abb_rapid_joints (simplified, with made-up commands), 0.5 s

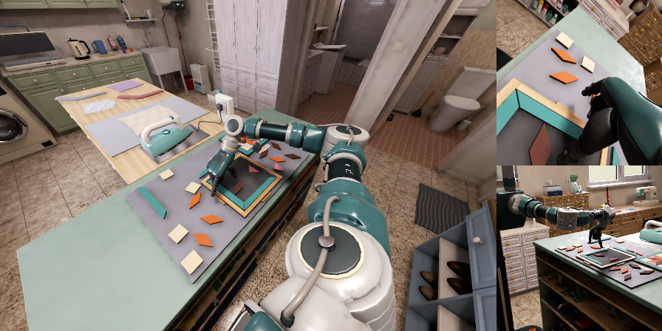R joints 60 76 -66 96 118 -76 -78, 443 -307 82, -1 0 -100, -2 100 0, 71, tips 15 -12 123, 15 106 124, 7 43 74, -10 40 66, -22 39 60. Torso joints 728. Base. Head -48 44. Camera 107 -67 573, 48 -54 -70, -75 -66 0
MoveAbsJ [60.4,76.0,-66.2,96.1,118.5,-76.2,-77.8], v10, fine, tool0;
g_MoveTo 71.2;
Set_thumb [14.9,-11.8,123.1];
Set_index [15.5,105.6,123.7];
Set_middle [6.6,43.1,74.0];
Set_ring [-9.7,40.2,66.2];
Set_little [-21.7,38.8,59.7];
Set_torso [728.0];
Set_base [0.0,0.0,0.0];
Set_head [-48.3,43.9];

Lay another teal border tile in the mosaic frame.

MoveAbsJ [62.5,70.1,-66.8,93.7,115.9,-76.1,-74.0], v80, fine, tool0;
g_MoveTo 46.1;
Set_thumb [14.9,3.2,124.6];
Set_index [14.7,83.4,115.1];
Set_middle [6.6,43.2,73.3];
Set_little [-21.3,38.9,58.9];
Set_base [0.0,-0.2,0.0];
